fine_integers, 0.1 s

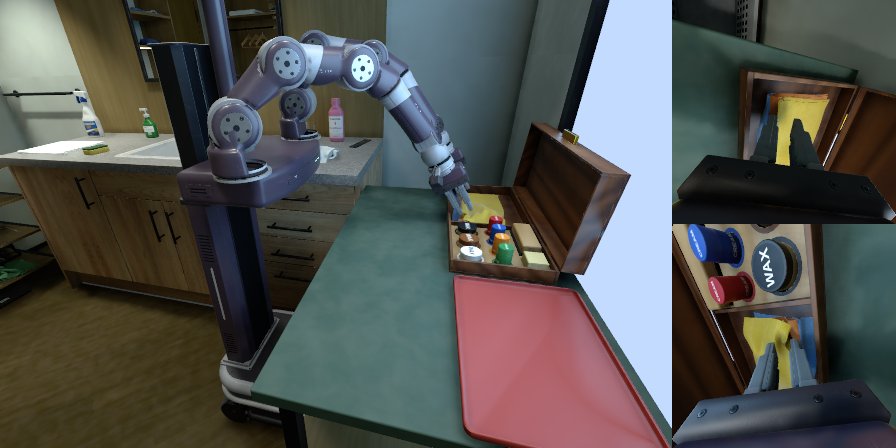R 579 83 49, 53 -1 -85, -85 3 -53, 20. L 586 259 47, 52 -1 -85, 85 -2 52, 20. Base. Camera 453 -807 431, -25 86 -45, 97 26 -4
57881,8261,4900,-18731,19344,-5555,1954,58642,25880,4687,19315,18872,5327,2022,0,0,0

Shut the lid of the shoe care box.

57180,8200,6465,-18824,19429,-5457,2116,57896,25757,6241,19419,18983,5145,2022,-4,-10,-1
